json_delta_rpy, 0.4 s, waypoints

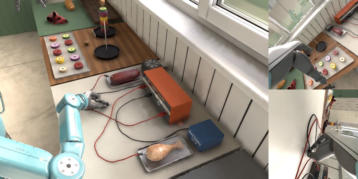R 581 -30 14, 77 -9 -63, 11 99 0, 2, tips 15 35 124, 16 60 125, 6 44 73. L 398 405 336, 0 0 -100, -100 0 0, 96, tips 15 12 123, 21 -106 124, 4 -106 125. Base. Camera 410 -749 731, 31 69 -65, 91 -41 0

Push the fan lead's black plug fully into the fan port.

{"right": {"position": {"x": 15.3, "y": -0.8, "z": 30.7}, "rotation": {"roll": 0.0, "pitch": 0.0, "yaw": 0.5}, "grip": 0.00, "thumb": {"thumb_x": 0.9, "thumb_y": 12.3, "thumb_z": -3.6}, "index": {"index_x": 2.0, "index_y": -11.4, "index_z": -3.7}, "middle": {"middle_x": 0.0, "middle_y": 0.1, "middle_z": -4.5}}, "left": {"position": {"x": 0.0, "y": 0.1, "z": 0.1}}}
